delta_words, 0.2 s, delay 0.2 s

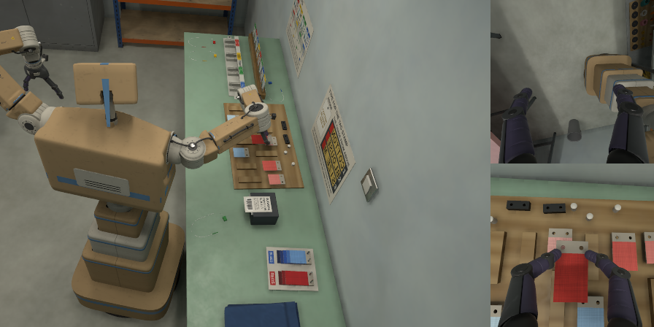R 324 1448 1279, 50 86 6, 11 1 -99, 37, tips 0 -26 146, 0 28 147. L -659 1294 1271, 0 100 0, 99 0 -16, 126, tips 0 75 146, 0 -74 147. Base. Camera 1528, 12 79 60, 99 -15 0

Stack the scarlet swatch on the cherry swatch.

R right 67 near 78 tipnear 1 cw 1 close 15t500514496i500479493 L right 0 B500500500
